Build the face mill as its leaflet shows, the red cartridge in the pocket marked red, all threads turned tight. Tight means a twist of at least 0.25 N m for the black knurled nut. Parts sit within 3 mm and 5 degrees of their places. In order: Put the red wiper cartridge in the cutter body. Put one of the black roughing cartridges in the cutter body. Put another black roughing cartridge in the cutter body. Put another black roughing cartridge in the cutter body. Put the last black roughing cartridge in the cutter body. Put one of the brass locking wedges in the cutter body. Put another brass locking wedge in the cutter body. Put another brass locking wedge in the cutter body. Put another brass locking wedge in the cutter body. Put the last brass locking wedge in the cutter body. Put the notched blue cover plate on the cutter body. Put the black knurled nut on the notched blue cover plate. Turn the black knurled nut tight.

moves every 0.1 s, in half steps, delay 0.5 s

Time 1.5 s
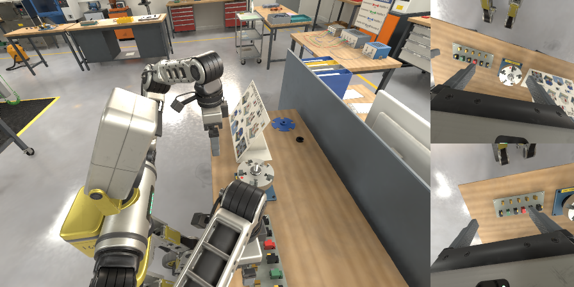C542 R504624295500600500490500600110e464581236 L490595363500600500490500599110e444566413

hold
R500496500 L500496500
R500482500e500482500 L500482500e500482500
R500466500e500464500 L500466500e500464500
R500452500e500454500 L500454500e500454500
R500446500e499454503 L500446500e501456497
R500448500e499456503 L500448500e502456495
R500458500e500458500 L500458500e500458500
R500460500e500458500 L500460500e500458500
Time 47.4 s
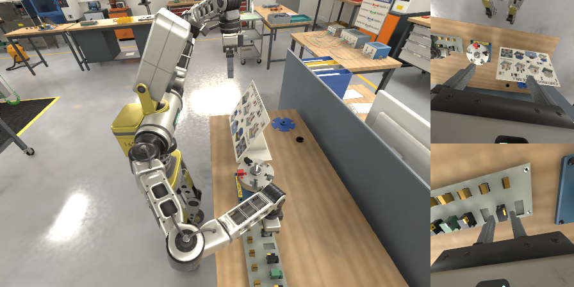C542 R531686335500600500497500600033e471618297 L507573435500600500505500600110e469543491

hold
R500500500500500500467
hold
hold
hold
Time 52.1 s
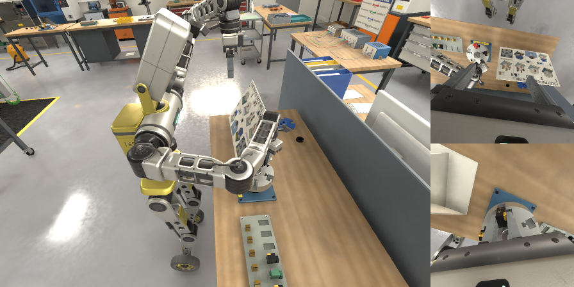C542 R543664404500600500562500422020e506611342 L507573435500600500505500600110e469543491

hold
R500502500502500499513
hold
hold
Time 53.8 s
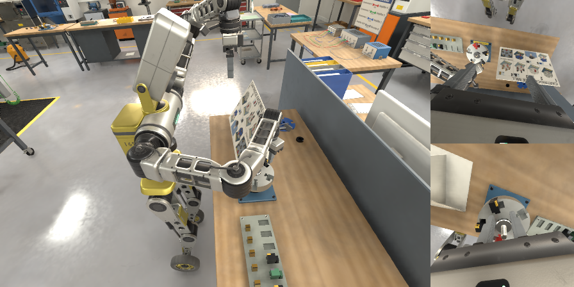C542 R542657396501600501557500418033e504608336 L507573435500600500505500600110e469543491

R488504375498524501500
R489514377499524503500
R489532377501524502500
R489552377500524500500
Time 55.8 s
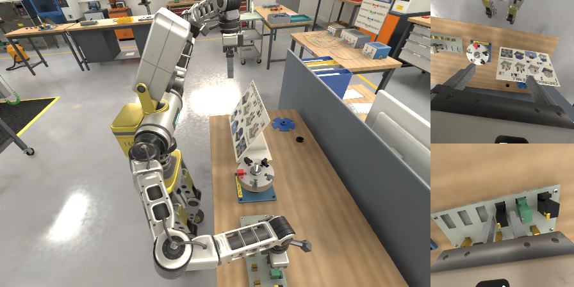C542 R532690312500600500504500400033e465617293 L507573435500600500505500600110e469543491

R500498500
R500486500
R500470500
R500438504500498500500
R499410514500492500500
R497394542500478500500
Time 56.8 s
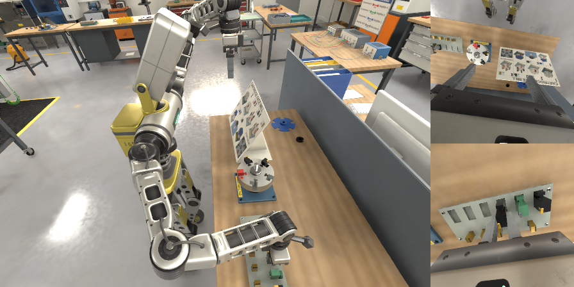C542 R532681312500600500505500400020e464616293 L507573435500600500505500600110e469543491

R487476625501430502500e556490538
R489494624503430501500e562496544
R489498624502430499500
R489498619500434500500
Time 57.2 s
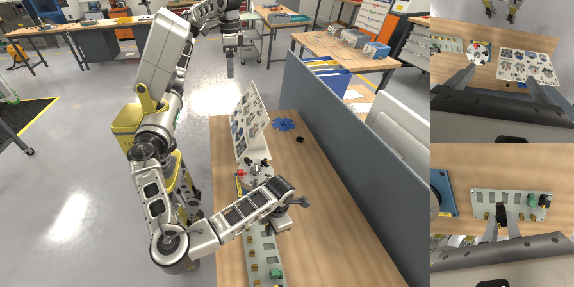C542 R531660329501600500536500407020e466611293 L507573435500600500505500600110e469543491

R489500608500440500500
R493506576502458499500
R496516543502476499500
R498524517500490500500
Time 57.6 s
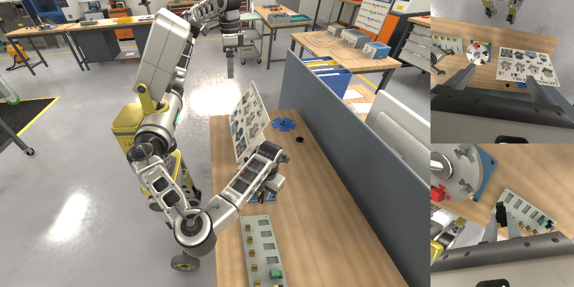C542 R529655355500600500578500437020e479608301 L507573435500600500505500600110e469543491

R500528504
R500522500
R499512498
hold
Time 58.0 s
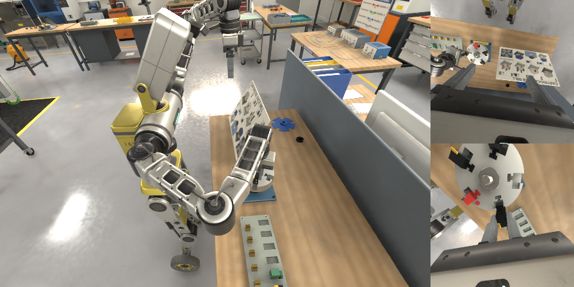C542 R527656375500600500595500470020e491608312 L507573435500600500505500600110e469543491

hold
hold
R503504501
R503508501
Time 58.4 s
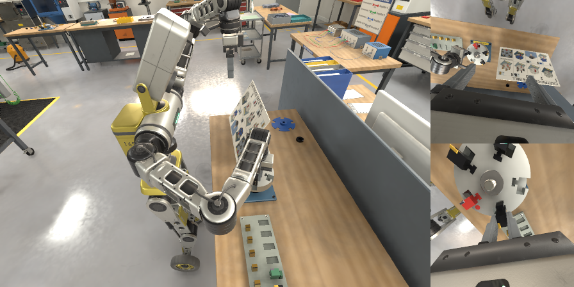C542 R527662376500600500596500473020e492611314 L507573435500600500505500600110e469543491

R500510500
R500510500
R500506500
hold
hold
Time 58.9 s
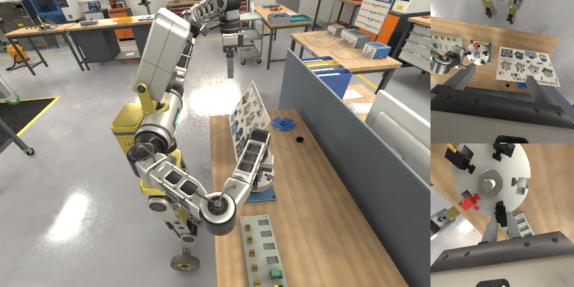C542 R527663376500600500596500473020e492611313 L507573435500600500505500600110e469543491

R500502500
R500508500
R500518500
R500524500
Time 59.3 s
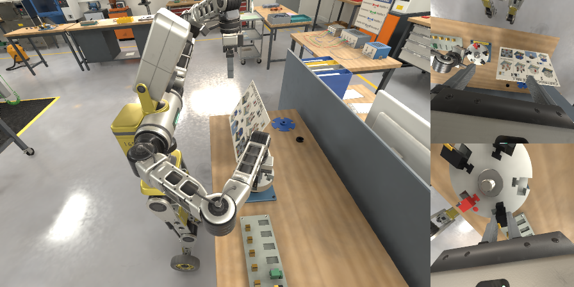C542 R527664376500600500596500473020e492612313 L507573435500600500505500600110e469543491

R500522500
R500514500
hold
R500502500500500500513
hold
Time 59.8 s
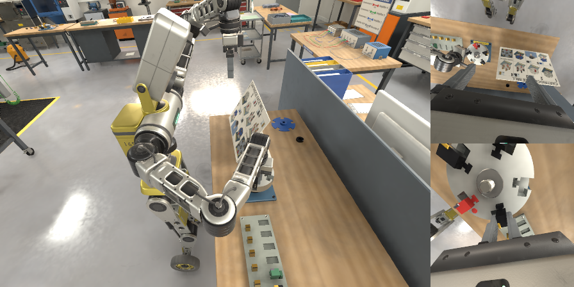C542 R527667376500600500596500473020e492613313 L507573435500600500505500600110e469543491

R500502500
hold
R500498500
R500486500
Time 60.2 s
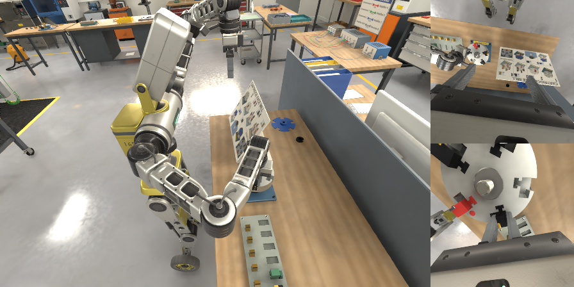C542 R527670376500600500596500473025e491615313 L507573435500600500505500600110e469543491

R500472500
R500462496500502500500
R500464487500506500500
R503478460500516500500
R505492429500528500500
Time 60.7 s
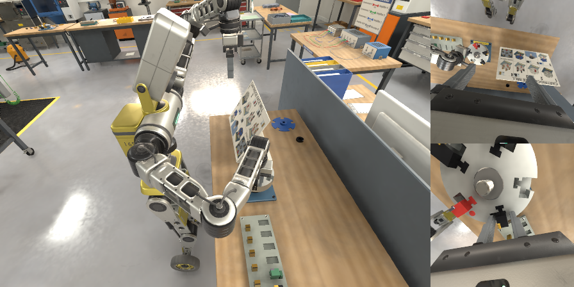C542 R527670376500600500596500473033e491615314 L507573435500600500505500600110e469543491

R508500400500540500500e445492443
R509500384500548500500
R511500376500552500500
R511500376500552500500
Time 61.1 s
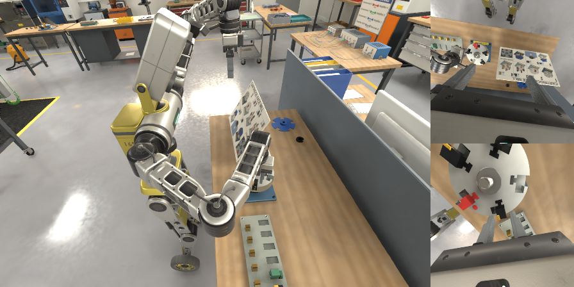C542 R527662374500600500595500470033e491612313 L507573435500600500505500600110e469543491

R511500376500552500500
R509502377500552500500
R509504377500550500500
R511510376498550501500
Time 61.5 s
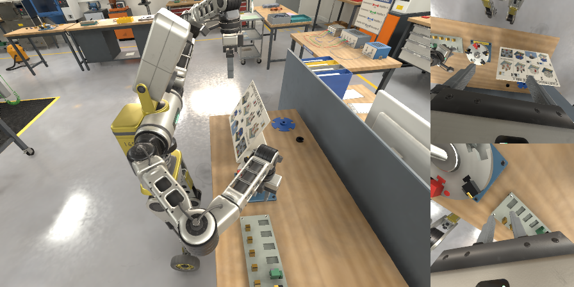C542 R529662352500600500582500442033e480610302 L507573435500600500505500600110e469543491

R511526376498552501500
R510548379500550500500
R509566389500546500500
R507574406497538499500
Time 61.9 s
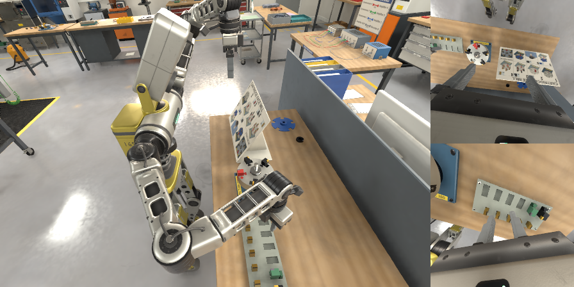C542 R531662326500600501554501416033e467611294 L507573435500600500505500600110e469543491

R505576441497524499500e506512503
R504572473499512498500
R503558494
R500546500
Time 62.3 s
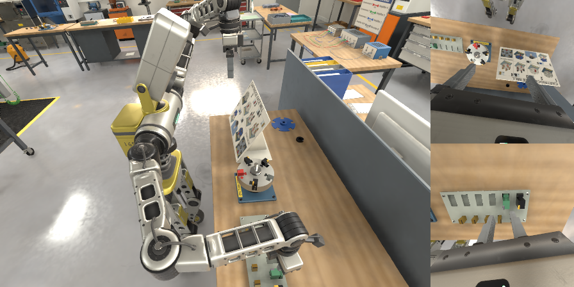C542 R532669300500600501520501402033e461612291 L507573435500600500505500600110e469543491

R500528500
R500512500
R501504502
hold
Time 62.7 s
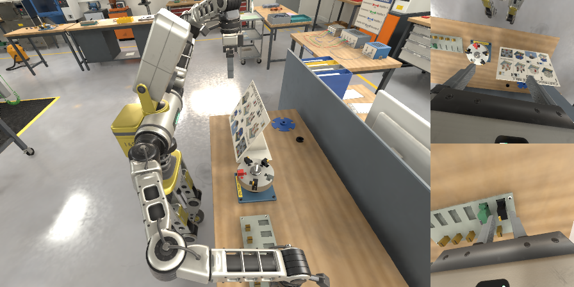C542 R533685289500600501504501400033e462615292 L507573435500600500505500600110e469543491

hold
hold
R500500500500500500467
hold
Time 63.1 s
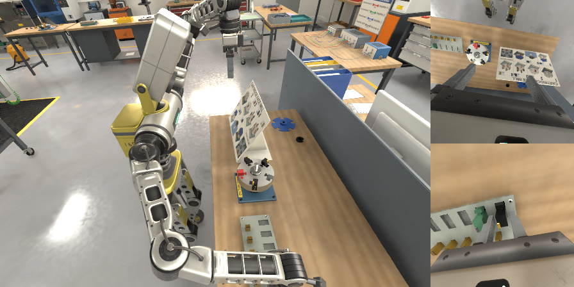C542 R533690289500600500504500400033e463617292 L507573435500600500505500600110e469543491

hold
hold
R500492500
R500480500
R501454502500498500500
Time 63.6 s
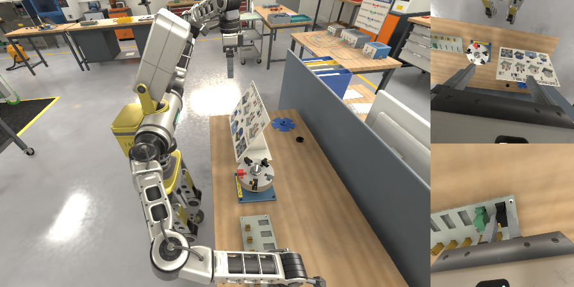C542 R533690289500600500504500400020e463617292 L507573435500600500505500600110e469543491

R501424506500496500500
R504400525500482500500
R507392555500458500500
R509398586500436500500
R513412609500418500500
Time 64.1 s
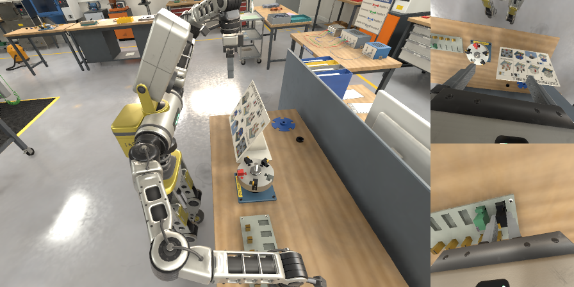C542 R533688289500600500504500400020e463617292 L507573435500600500505500600110e469543491

R513436622500408500500
R513464627501406502500e549488524
R513486627501406502500e554492530
R515496626500406500500e557496535
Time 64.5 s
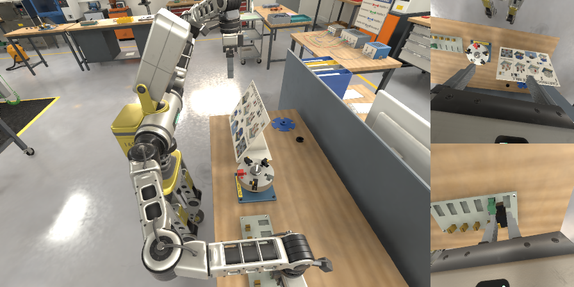C542 R534673292500600500514500401020e462612291 L507573435500600500505500600110e469543491

R514500624500406500500e560500541
R514498624500408500500e561498551
R514498624502408499500e560498554
R514498624502406499500e563500564
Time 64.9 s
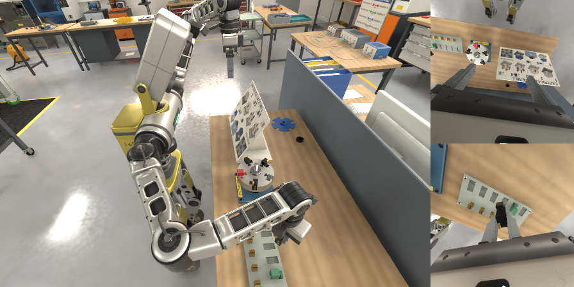C542 R537656315500600500568500426020e469609295 L507573435500600500505500600110e469543491

R513498622500406500500e560496570
R513500622500408500500
R513500609500418500500
R509502586500436500500
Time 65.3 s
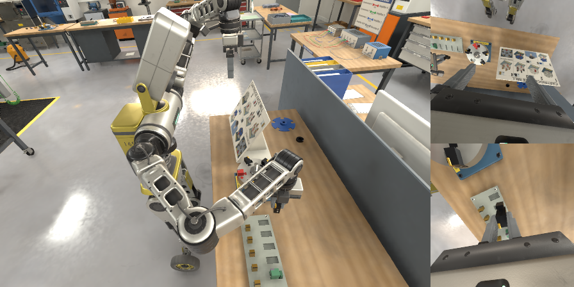C542 R540656345500600499600500495020e482608304 L507573435500600500505500600110e469543491

R506512554502458499500
R502526524502480499500
R501530506
R501524502
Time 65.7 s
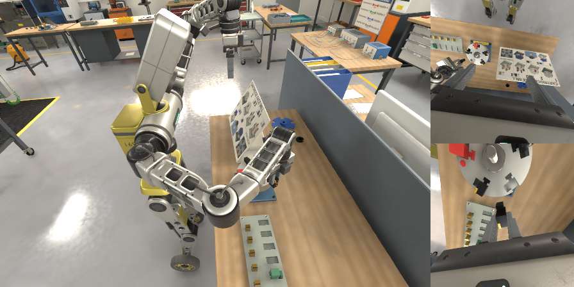C542 R543656371500600500580500560020e495607318 L507573435500600500505500600110e469543491

R500512500500500500500
hold
hold
hold
